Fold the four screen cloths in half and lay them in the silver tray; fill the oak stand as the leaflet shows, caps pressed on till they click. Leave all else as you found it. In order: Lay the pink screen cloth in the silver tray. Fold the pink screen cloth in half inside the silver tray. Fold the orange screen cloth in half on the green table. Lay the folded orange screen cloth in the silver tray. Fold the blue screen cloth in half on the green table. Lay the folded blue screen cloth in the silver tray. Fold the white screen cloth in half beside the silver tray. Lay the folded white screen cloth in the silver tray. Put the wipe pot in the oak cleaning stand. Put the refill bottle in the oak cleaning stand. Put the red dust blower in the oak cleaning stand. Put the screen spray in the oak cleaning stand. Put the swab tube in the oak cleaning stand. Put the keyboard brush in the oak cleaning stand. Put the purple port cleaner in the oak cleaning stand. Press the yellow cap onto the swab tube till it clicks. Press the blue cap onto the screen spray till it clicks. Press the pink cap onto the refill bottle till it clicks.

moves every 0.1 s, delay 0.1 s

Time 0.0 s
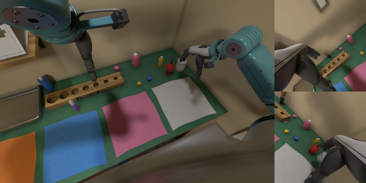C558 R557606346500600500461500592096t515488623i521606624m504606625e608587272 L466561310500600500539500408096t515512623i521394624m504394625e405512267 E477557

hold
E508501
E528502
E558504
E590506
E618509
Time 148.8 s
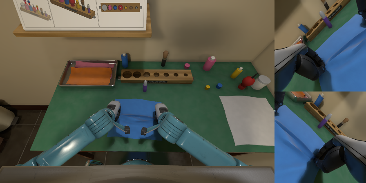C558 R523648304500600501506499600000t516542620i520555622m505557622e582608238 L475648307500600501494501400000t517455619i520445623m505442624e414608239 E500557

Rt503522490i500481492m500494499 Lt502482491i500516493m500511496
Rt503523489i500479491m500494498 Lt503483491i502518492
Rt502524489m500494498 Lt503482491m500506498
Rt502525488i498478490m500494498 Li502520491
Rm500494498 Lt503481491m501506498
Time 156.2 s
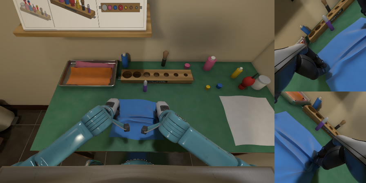C558 R523643304500600502506498600000t515542623i522548625m508551625e582608238 L474641306500600498494498400000t513462623i523447626m504447625e414608241 E500557

L500498490493500501500t501502500i500493500
L500501485492500501500t501499500i500496499
L500502482491500500500
L499503479491500500500
L499503479492500501500t501499500i499501498
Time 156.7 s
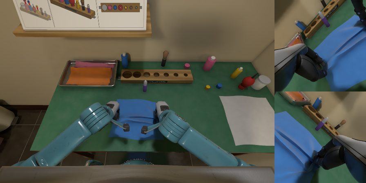C558 R523643304500600502506498600000t515542623i522548625m508551625e582608238 L474641299499599485494485401011t514467624i522440627m504442625e416608241 E500557

L499503482493500501500i499502499
L500503487495500500500
L500505492t501499501i500501500
L499508495
L499510497
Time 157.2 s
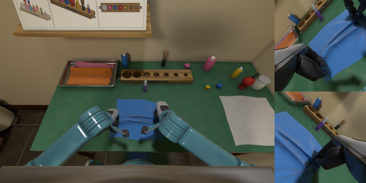C558 R523643304500600502506498600000t515542623i522548625m508551625e582608238 L474642290499597474494474403009t514466624i521441626m504442625e416609237 E500557

L500510499
L500509499
L500507499
L499504499
hold
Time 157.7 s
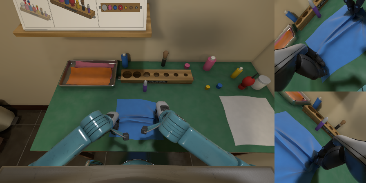C558 R523643304500600502506498600000t515542623i522548625m508551625e582608238 L474647289499597474494474404008t515465625i521442625m504442625e415609235 E500557

L500501499
L500501497
L500501494
L500501491
L500501489
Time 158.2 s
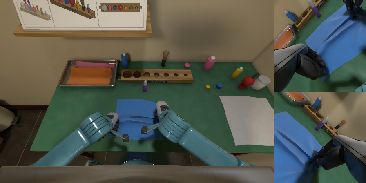C558 R523643304500600502506498600000t515542623i522548625m508551625e582608238 L474647288499597475494475403008t515465625i521441625m504442625e414609234 E500557

L499501488
L499501488i499500500
L500501489
L500502491e497499498
L500502494i500501500
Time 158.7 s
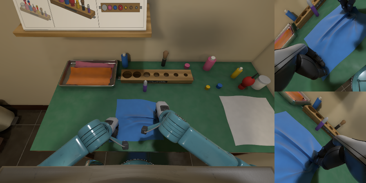C558 R523643304500600502506498600000t515542623i522548625m508551625e582608238 L473647283499597475494475403009t515465625i520441626m504442625e413609230 E500557

L500502496
Lt500501500i501501500m500499500
L500497498
L499492499i500500499
L500487502t500501500i500499500m500499500
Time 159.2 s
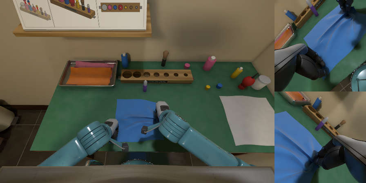C558 R523643304500600502506498600000t515542623i522548625m508551625e582608238 L473646281499597475494475403010t515466625i521441626m504441625e412608230 E500557

L500486504
L500490505t500504500i500496500m500496500
L501495507501500500500t500501500i500499500m500499500
L501499509502500500500t500505500i500495500m500495500
L500500511503500500500t500501500i500499500m500499500
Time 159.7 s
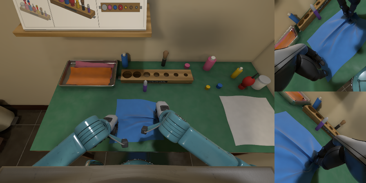C558 R523643304500600502506498600000t515542623i522548625m508551625e582608238 L474641284499597475494475403015t515468625i521439625m504438625e414609233 E500557

L500499512504500500500t500506500i500494500m500494500
L500499514506500500500t501501500i500499500m500499500
L501499515506500500500t501506500i500494500m500495500
L500500515506500500500t500501500i500499500m501500500
L501499516507500499500t500506500i500494500m500494500
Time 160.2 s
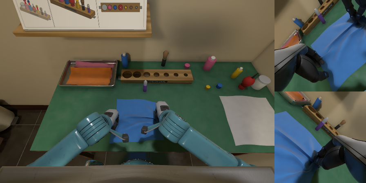C558 R523643304500600502506498600000t515542623i522548625m508551625e582608238 L474641292499599484494484401026t515474625i521433625m504432625e414609235 E500557

L500500515507500499500t500501500i500499500m500499500
L500500514506500500500t500506500i500495500m500494500
L500500513506500500500t500501500i500499500m500499500
L501499512506500500500t500506500i500494500m500495500
L501500510505500500500t500501500i500499500m500499500
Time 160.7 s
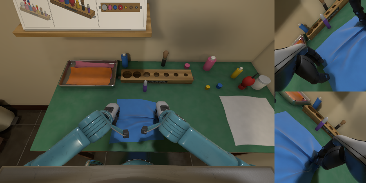C558 R523643304500600502506498600000t515542623i522548625m508551625e582608238 L474641300499600496494496400035t515478625i521428625m504428625e413608237 E500557

L501500507t500505500i500495500m500495500
L500500505502500499500t500508500i500492500m500492500
hold
hold
hold
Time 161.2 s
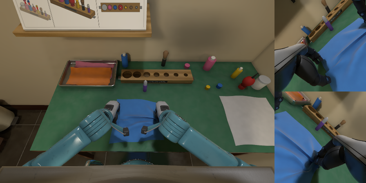C558 R523643304500600502506498600000t515542623i522548625m508551625e582608238 L474641303500600500494500400054t515487625i521419626m504419625e413608237 E500557

hold
L502501501t500497500i500502500m500502500
L504503501500499500500t501493500i500503500m500501500
L506504502t501482497i500510499m500505499
L506505502500498500500t500496500i500504500m500505500
L506505502t500499500i500505500m500505500
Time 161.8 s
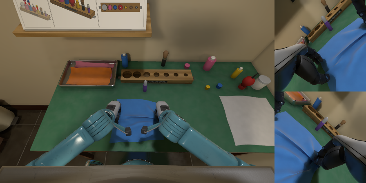C558 R523643304500600502506498600000t515542623i522547625m508551625e582608238 L476642304500600500495500400038t516476624i521425625m504421625e415609238 E500557

L505507501m500504501e503500502
L503509500t500499500i500502500m500501500e500499501
L500511500t500491498i500505499m500502499
L500510500t500499500i500501500m500501500
L500508500t500503500m500502500
